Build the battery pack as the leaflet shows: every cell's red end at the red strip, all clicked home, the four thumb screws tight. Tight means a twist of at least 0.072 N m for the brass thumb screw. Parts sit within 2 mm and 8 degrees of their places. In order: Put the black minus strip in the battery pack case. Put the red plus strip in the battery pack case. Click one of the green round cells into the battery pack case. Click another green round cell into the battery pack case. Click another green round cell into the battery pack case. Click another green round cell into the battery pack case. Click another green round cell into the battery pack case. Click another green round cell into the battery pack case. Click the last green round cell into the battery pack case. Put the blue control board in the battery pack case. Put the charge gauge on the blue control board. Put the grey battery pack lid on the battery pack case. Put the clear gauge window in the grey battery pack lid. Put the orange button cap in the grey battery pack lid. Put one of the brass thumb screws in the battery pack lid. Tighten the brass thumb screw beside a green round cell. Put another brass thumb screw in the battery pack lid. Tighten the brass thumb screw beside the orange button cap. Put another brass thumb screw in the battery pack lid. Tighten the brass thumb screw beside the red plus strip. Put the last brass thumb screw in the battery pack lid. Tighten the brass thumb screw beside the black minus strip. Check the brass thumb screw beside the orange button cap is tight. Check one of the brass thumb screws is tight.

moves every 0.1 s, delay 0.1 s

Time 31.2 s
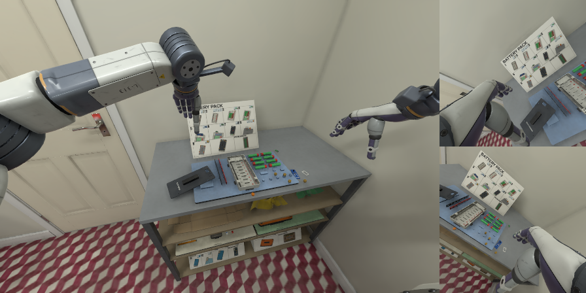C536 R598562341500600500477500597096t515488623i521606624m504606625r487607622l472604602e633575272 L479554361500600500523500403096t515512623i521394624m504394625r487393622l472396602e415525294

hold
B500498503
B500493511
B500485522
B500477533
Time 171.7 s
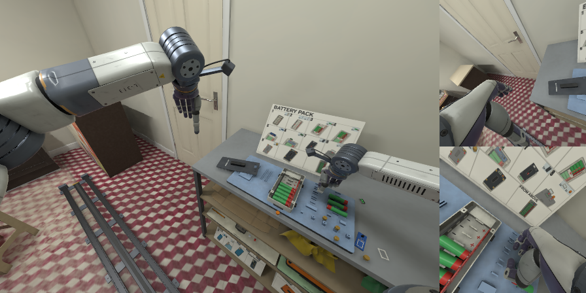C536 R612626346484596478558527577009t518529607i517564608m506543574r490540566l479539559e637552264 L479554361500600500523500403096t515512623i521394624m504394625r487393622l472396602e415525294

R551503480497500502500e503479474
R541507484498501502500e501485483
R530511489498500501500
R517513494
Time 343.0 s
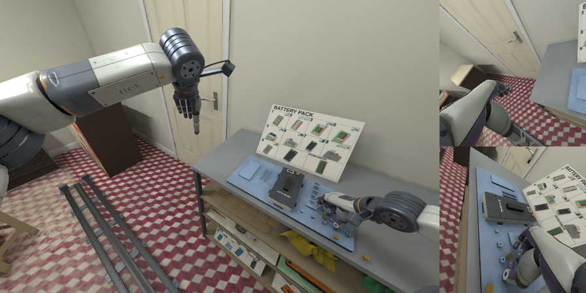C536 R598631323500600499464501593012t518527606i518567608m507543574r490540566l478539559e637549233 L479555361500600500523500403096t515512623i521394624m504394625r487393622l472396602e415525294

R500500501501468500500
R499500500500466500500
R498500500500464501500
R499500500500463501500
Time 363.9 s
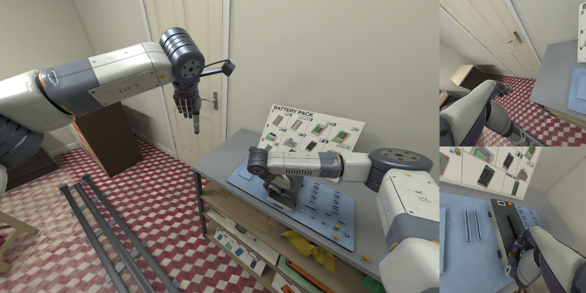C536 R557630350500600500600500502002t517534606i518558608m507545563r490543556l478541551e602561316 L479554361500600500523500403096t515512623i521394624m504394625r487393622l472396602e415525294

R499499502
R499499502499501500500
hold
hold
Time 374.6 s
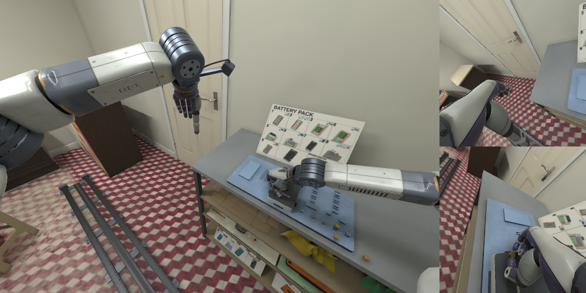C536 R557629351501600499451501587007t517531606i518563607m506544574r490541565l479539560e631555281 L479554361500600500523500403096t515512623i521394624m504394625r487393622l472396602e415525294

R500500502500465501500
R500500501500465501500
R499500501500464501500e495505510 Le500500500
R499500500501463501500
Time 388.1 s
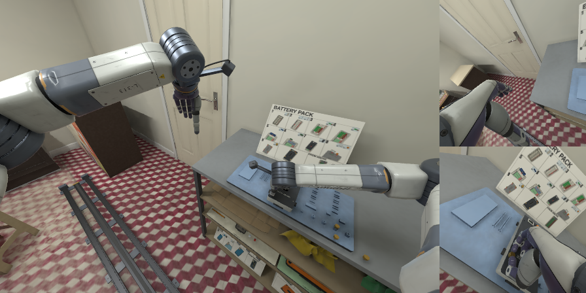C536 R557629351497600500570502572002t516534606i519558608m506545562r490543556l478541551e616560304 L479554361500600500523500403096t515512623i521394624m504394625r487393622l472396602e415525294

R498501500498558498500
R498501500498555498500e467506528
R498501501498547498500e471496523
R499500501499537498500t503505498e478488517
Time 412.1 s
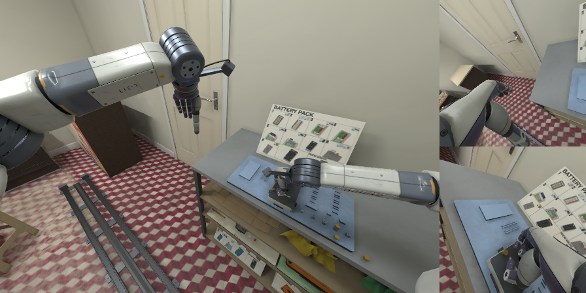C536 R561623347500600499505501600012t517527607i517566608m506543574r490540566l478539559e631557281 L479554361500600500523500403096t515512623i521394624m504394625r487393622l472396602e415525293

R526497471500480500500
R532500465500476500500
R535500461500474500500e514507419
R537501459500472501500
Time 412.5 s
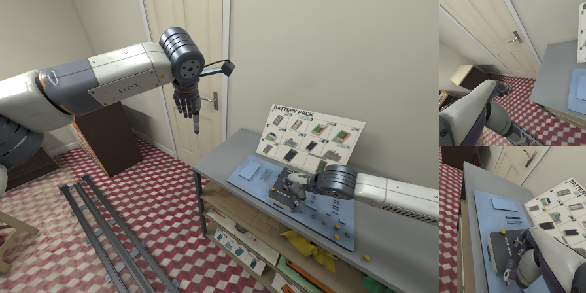C536 R573623334501600499475502597012t517527607i517566608m506543574r490540566l478539559e638559255 L479554361500600500523500403096t515512623i521394624m504394625r487393622l472396602e415525293

R536500460500471501500e501494428
R536500461500472500500
R535500463501473500500
R534503464500474500500
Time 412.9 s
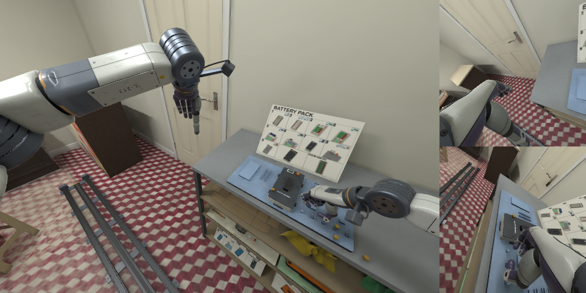C536 R589623317500600500438500579012t517527607i517566608m506543574r490540566l478539559e637556229 L479555361500600500523500403096t515512623i521394624m504394625r487393622l472396602e415525294

R532506466500475500500e491504464
R526512472500479500500
R518517481500485500500
R509518490500491500500
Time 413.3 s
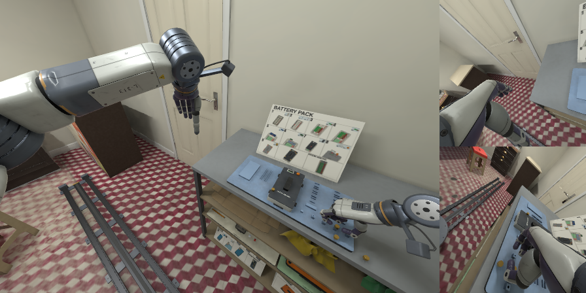C536 R597627308500600500422500562012t517527607i517566608m506543574r490540566l478539559e634558219 L479554361500600500523500403096t515512623i521394624m504394625r487393622l472396602e415525294

R504515496
R501509498
R501505499
hold
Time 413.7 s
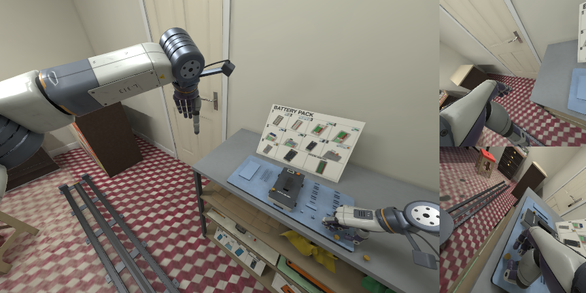C536 R598631307500600500420500559012t517527607i517566608m506543574r490540566l478539559e634559219 L479555361500600500523500403096t515512623i521394624m504394625r487393622l472396602e415525293

R500501500
hold
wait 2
R500501500
R500502501
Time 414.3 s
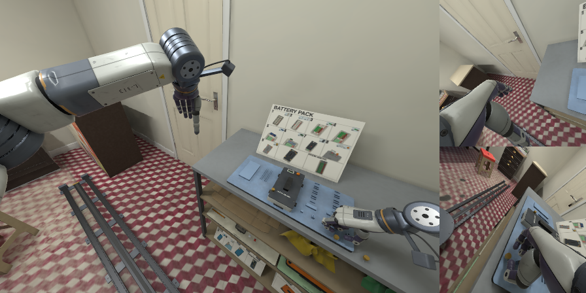C536 R598631307500600500420500559012t517527607i517566608m506543574r490540566l478539559e634559219 L479555361500600500523500403096t515512623i521394624m504394625r487393622l472396602e415525294

R500506501
R499509501
R499509501
R500508500
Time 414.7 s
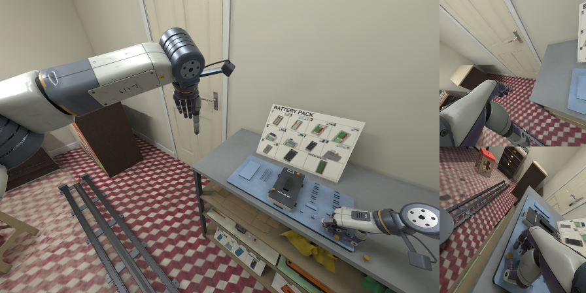C536 R598634307500600500420500559012t517527607i517566608m506543574r490540566l478539559e635559220 L479555361500600500523500403096t515512623i521394624m504394625r487393622l472396602e415525294

R500505500
hold
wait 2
Rt501505500i501495500
hold
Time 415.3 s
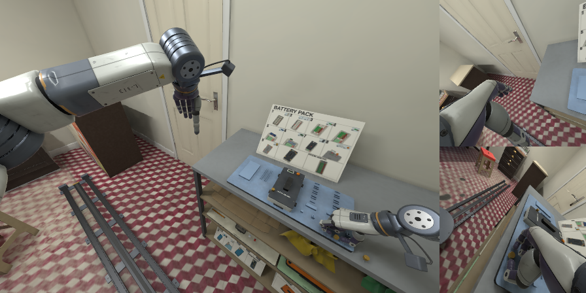C536 R598636307500600500420500559012t517527607i517566608m506543574r490540566l478539559e635559221 L479555361500600500523500403096t515512623i521394624m504394625r487393622l472396602e415525294

Ri501495500
Rt500502500i500495500
Ri500495500
Rt500502500i500495500
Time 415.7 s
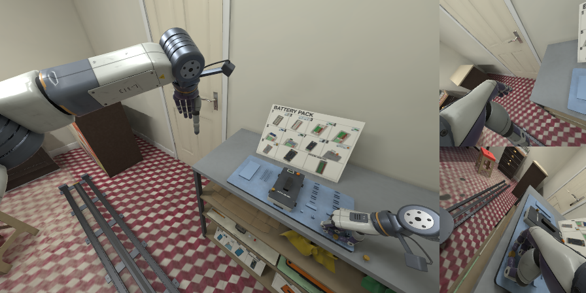C536 R598636307500600500420500559004t517532607i518559608m506543574r490540566l478539559e635559221 L479555361500600500523500403096t515512623i521394624m504394625r487393622l472396602e415525294

Rt500499499i500499499
Rt501502498i501498498m500500498r500500499l501500499
Rt501505497i501496497m500500497r500500497l501500497
Rm500500497
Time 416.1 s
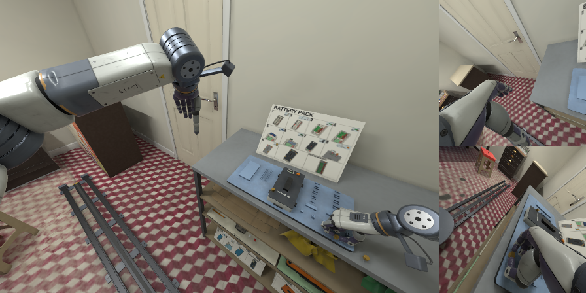C536 R598636307500600500420500559002t518533606i519558607m506543572r490540565l479539558e635559221 L479555361500600500523500403096t515512623i521394624m504394625r487393622l472396602e415525294

Rt500506498i501494498m500500497r500500497l501500497
Rm500500497r500500497l501500498
Rm500500497l500500498
Rm500500497r500500497l500500498
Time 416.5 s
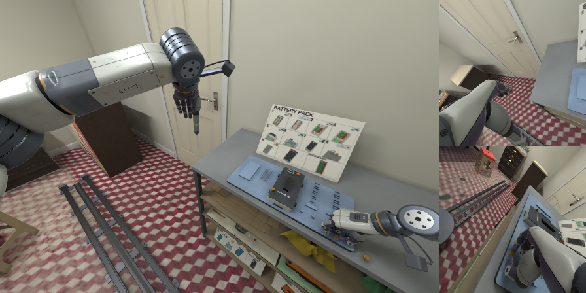C536 R598636307500600500420500559002t518533606i519558608m506543569r490540561l479539555e635559221 L479555361500600500523500403096t515512623i521394624m504394625r487393622l472396602e415525294

hold
Ri501494497m500500497r500501497l500501498
R500499500
R500498500
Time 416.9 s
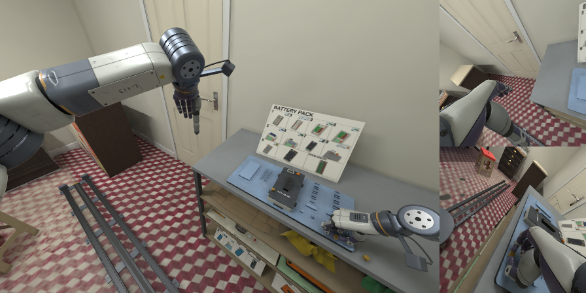C536 R598635307500600500420500559002t518534606i519558608m506543565r490541558l479540552e635559221 L479555361500600500523500403096t515512623i521394624m504394625r487393622l472396602e415525294

R500495500m500501498r500501498l500501499
R500492500
R500488500
R500484500m500501499r499501499l500501499
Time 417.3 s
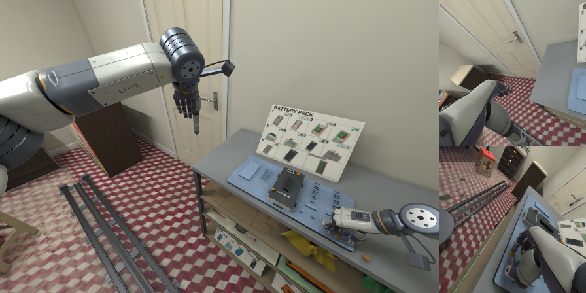C536 R598633307500600500420500559002t518534606i519558608m506544563r490542556l478541552e635558220 L479555361500600500523500403096t515512623i521394624m504394625r487393622l472396602e415525294

R500479501499499500500
R500476504499498500500e500502499
R499479512500493500500e504503511
R499485521500487500500e508504527
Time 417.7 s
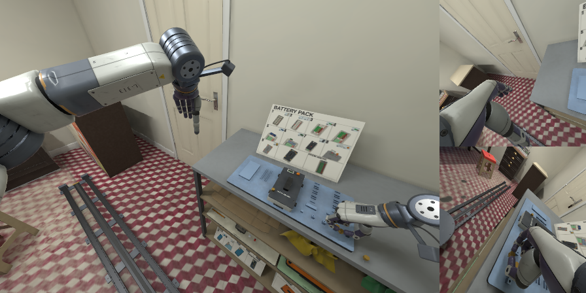C536 R598624309500600500417500556002t518534606i519558608m506545563r490542556l478542551e635558220 L479554361500600500523500403096t515512623i521394624m504394625r487393622l472396602e415525294

R498493532500479500500e512503548
R497498541500474500500e510504565
R496501548499469500500e507504578
R496499553500466500500
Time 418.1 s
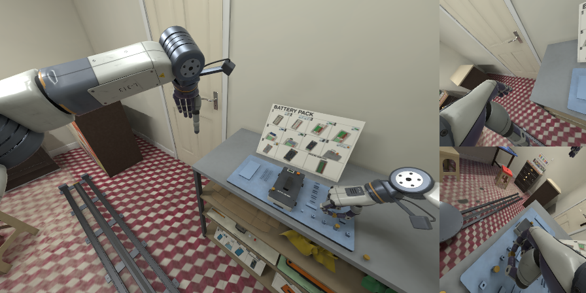C536 R597623324500600500404500526002t518534606i519558608m506545563r490542556l478542551e639560243 L479555361500600500523500403096t515512623i521394624m504394625r487393622l472396602e415525293

R495501554500465500500
R495499556500464500500
R495500555500464500500
R496500555500464500500
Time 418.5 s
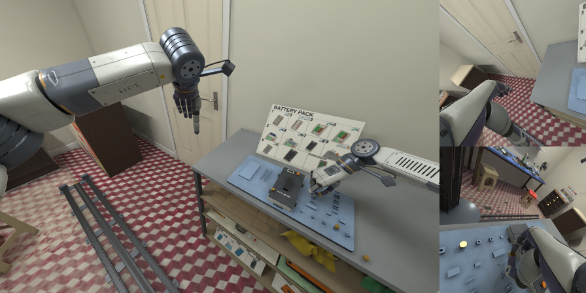C536 R595622345500600500402500478002t518534606i519558608m506545563r490542556l478542551e633557277 L479554361500600500523500403096t515512623i521394624m504394625r487393622l472396602e415525293

R496501554500466499500
R496502550500469499500
R496505541501474499500
R497508530501480499500
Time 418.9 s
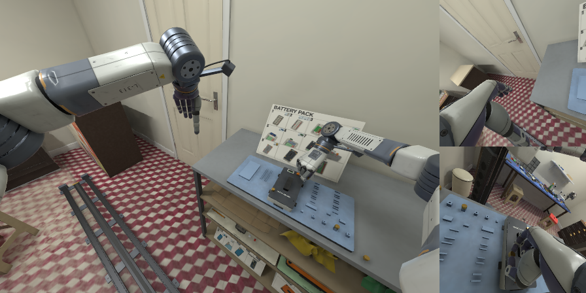C536 R593623365499600500422499437002t518534606i519558608m506545563r490542556l478542551e615558304 L479555361500600500523500403096t515512623i521394624m504394625r487393622l472396602e416525293

R500510517501488499500
R500509509500494499500
R501507503
R501504501
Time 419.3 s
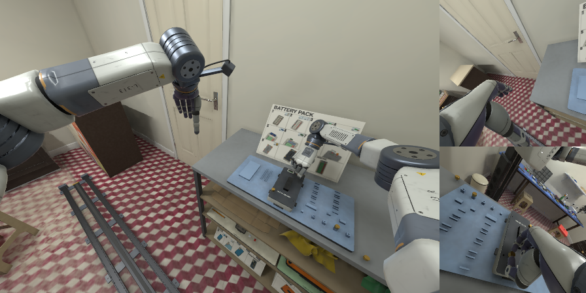C536 R593627369500600500427500431002t518534606i519558608m506545563r490542556l478542551e607561312 L479554361500600500523500403096t515512623i521394624m504394625r487393622l472396602e415525294

hold
hold
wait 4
R500500499500500501500
R501501498500500502500
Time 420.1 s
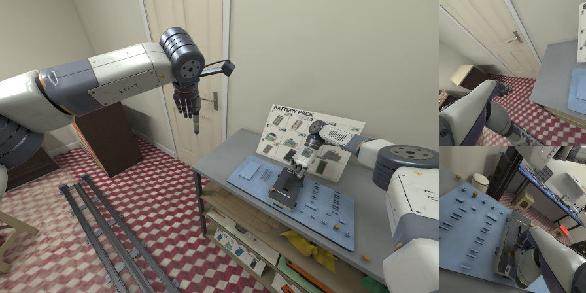C536 R593627369500600500427500431002t518534606i519558608m506545563r490542556l478542551e607561312 L479554361500600500523500403096t515512623i521394624m504394625r487393622l472396602e415525293

R502501498499500503500
R503501497498500505500e498500500
R503501496498500505500
R503502497498501504500
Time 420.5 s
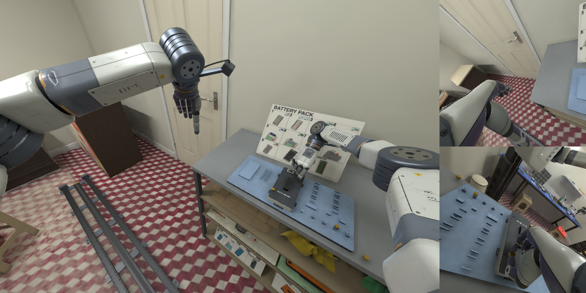C536 R594627368495600498427495431002t518534606i519558608m506545563r490542556l478542551e607561312 L479554361500600500523500403096t515512623i521394624m504394625r487393622l472396602e415525294

R502504498
hold
R500502500500500501500
hold
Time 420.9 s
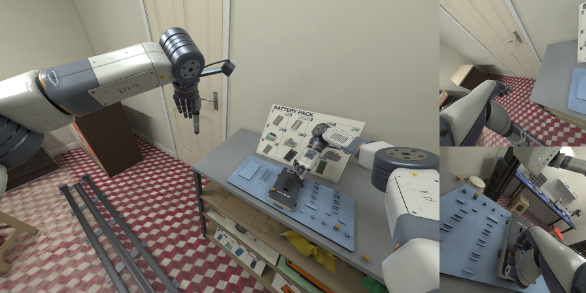C536 R594628367493600497427492432002t518534606i519558608m506545563r490542556l478542551e607562312 L479554361500600500523500403096t515512623i521394624m504394625r487393622l472396602e415525293

R500501499
hold
R501500500
R500500501
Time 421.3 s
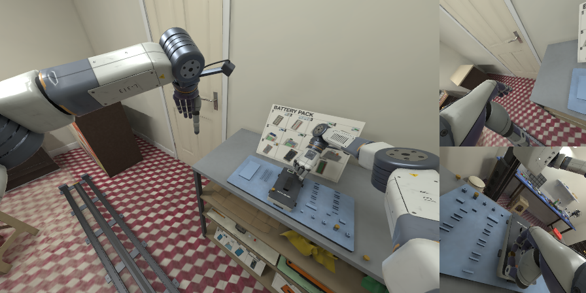C536 R594629367492600497427492432002t518534606i519558608m506545563r490542556l478542551e607562312 L479554361500600500523500403096t515512623i521394624m504394625r487393622l472396602e415525294

Rt502505498r500501500
hold
R500500499
R500501499
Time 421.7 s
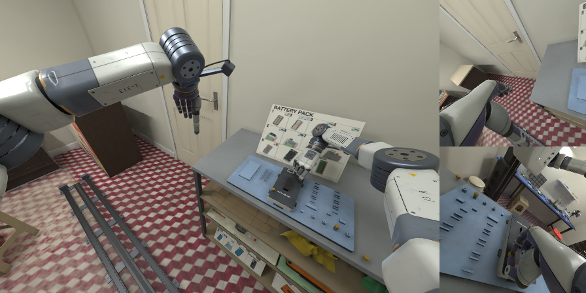C536 R594629367492600497427492432003t519533607i519557608m506545563r490543556l478542551e607562312 L479554361500600500523500403096t515512623i521394624m504394625r487393622l472396602e415525293

hold
R500502500
hold
hold
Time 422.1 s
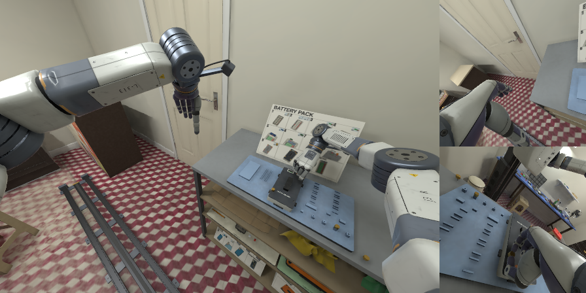C536 R594629367492600497427492432003t519533607i519557608m506545563r490543556l478542551e607563312 L479554361500600500523500403096t515512623i521394624m504394625r487393622l472396602e415525294

hold
hold
R500500500
hold
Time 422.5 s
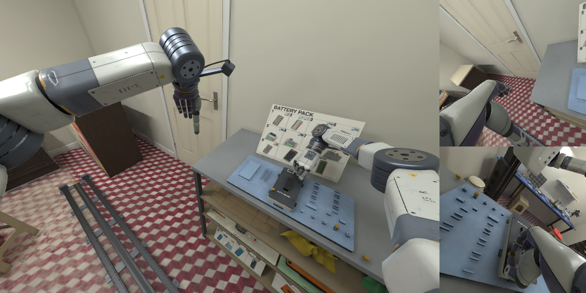C536 R594629367492600497427492432003t519533607i519557608m506545563r490543556l478542551e607563312 L479554361500600500523500403096t515512623i521394624m504394625r487393622l472396602e415525294

hold
R500501500501507498500
R500501501501515497500
R500500501501520496500
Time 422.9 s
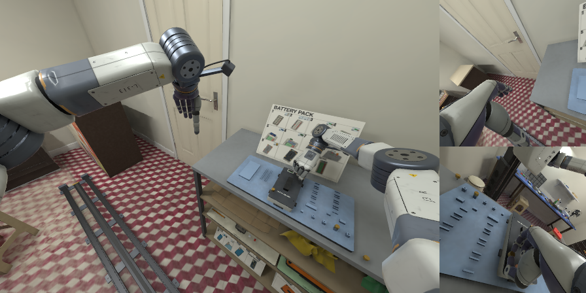C536 R594630367494600498421494439003t519533607i519557608m506545563r490543556l478542551e610562310 L479555361500600500523500403096t515512623i521394624m504394625r487393622l472396602e415525293

R500500500501521496500
R500501500501521496500
R500501500501519497500
R500500500500513498500
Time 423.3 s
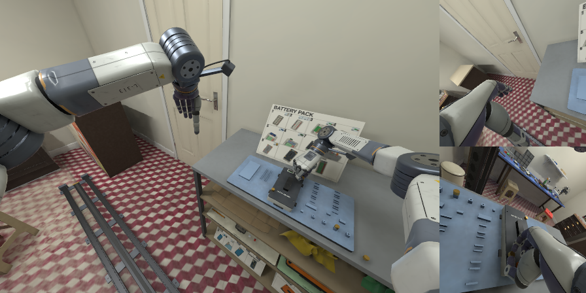C536 R594630368499600500408499460003t519533607i519557608m506545563r490543556l478542551e616561303 L479554361500600500523500403096t515512623i521394624m504394625r487393622l472396602e415525294

hold
hold
hold
R500500500501513500500e510495488
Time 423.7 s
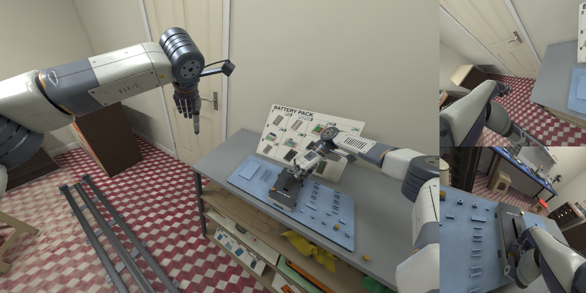C536 R594630368500600500405500467003t519533607i519557608m506545563r490543556l478542551e617561302 L479555361500600500523500403096t515512623i521394624m504394625r487393622l472396602e415525293

R500500500501529500500
R501500500500545500500
R501500500500553500500
R501500500500556500500
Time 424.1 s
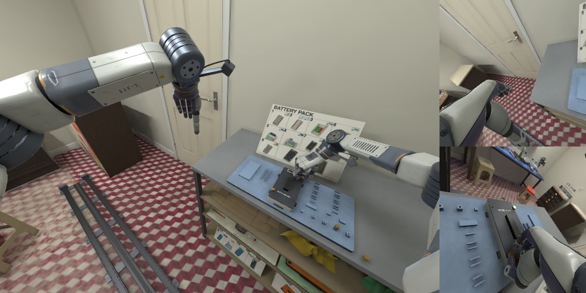C536 R595630368501600500402501518003t519533607i519557607m506545563r490543556l478542551e626559290 L479554361500600500523500403096t515512623i521394624m504394625r487393622l472396602e415525293

R501500499501554500500
R500500499501549500500
R499500499501543500500
R499500499500538500500
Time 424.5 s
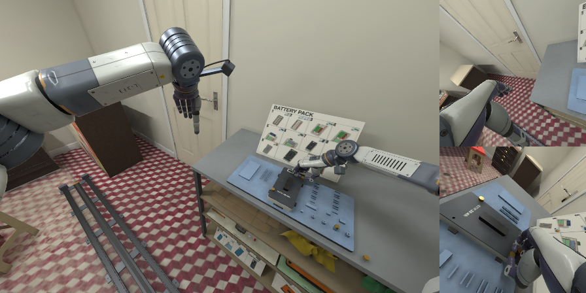C536 R596630368501600500429501571003t518533607i519557608m506545563r490543556l478542551e633558276 L479554361500600500523500403096t515512623i521394624m504394625r487393622l472396602e415525294

R499500500500536500500
R498500500500536500500
R498500500501536500500
R498500500500536499500
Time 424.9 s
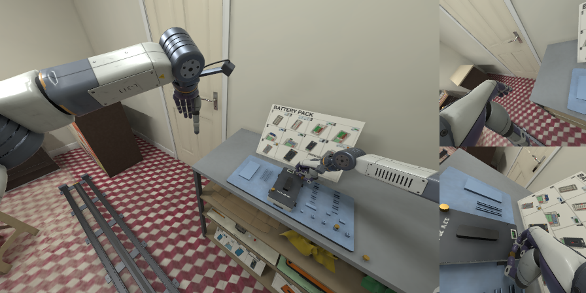C536 R596630368500600499470501595003t518533607i519557608m506545563r490543556l478542551e634558272 L479554361500600500523500403096t515512623i521394624m504394625r487393622l472396602e415525294

R498500500500540499500
R498500500500544499500t501506496
R498500500501548499500e490497525 Le500500500
R498500500500554499500
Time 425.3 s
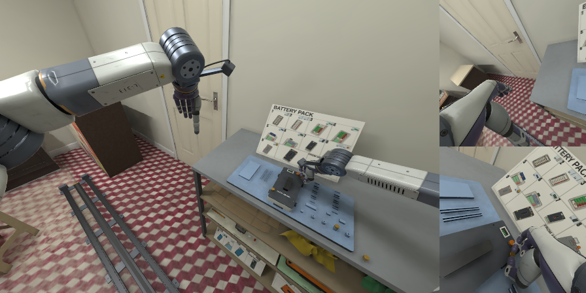C536 R596630367499600499524501597003t518533607i519557608m506545563r490543556l478542551e633558277 L479554361500600500523500403096t515512623i521394624m504394625r487393622l472396602e415525294

R498499501500558499500
R498499501499561499500
R498499501499562499500e469498551
R498499501499562499500
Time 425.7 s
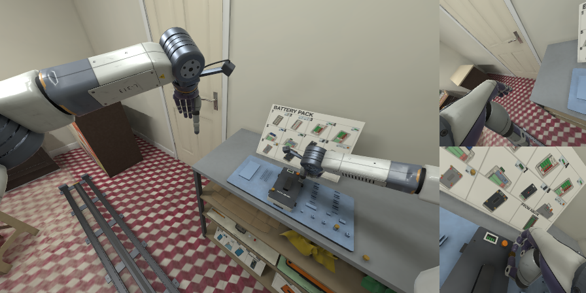C536 R596630367499600500585501552003t518533606i519558608m506545563r490543556l478542551e624558294 L479554361500600500523500403096t515512623i521394624m504394625r487393622l472396602e415525294

R498499502499561499500
R498499502499561499500e467505537
R498499502499558499500
R498499502499551499500
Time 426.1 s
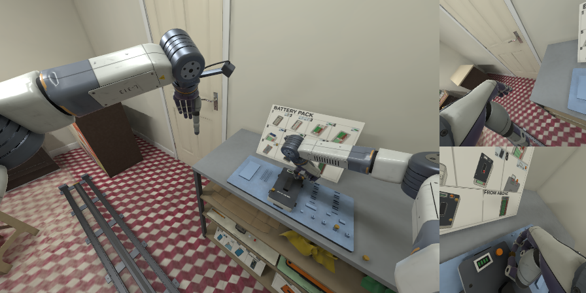C536 R595630366499600500596501473003t517533606i519558608m506545563r490543556l478542551e612559308 L479555361500600500523500403096t515512623i521394624m504394625r487393622l472396602e415525294

R499499502499539500500
R499499502499522500500
R500499501
hold
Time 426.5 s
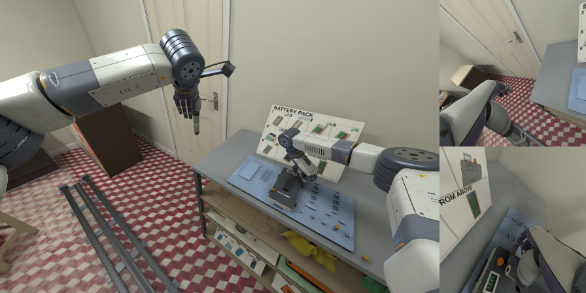C536 R595630366500600500575500434002t517534606i519558608m506545563r490543556l478542551e608562311 L479555361500600500523500403096t515512623i521394624m504394625r487393622l472396602e415525294

R500499501500500500500
hold
Rt502504498
R500498502t500502499i500497498
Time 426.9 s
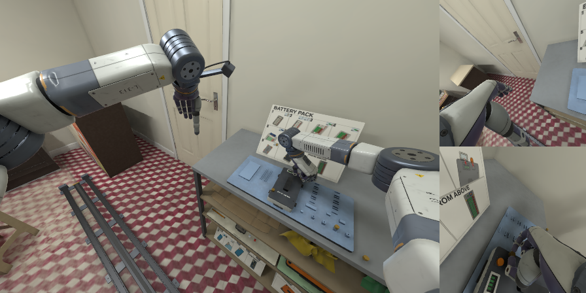C536 R595630366500600500575500434003t518534606i519558608m506545563r490543556l478542551e608562311 L479555361500600500523500403096t515512623i521394624m504394625r487393622l472396602e415525294

R500497502t500499500i500501500
R501496501500491500500t500497500i500503500e504494497
R501497501500477500500t500496500i500503500e509492493
R501499500500462500500t500498500
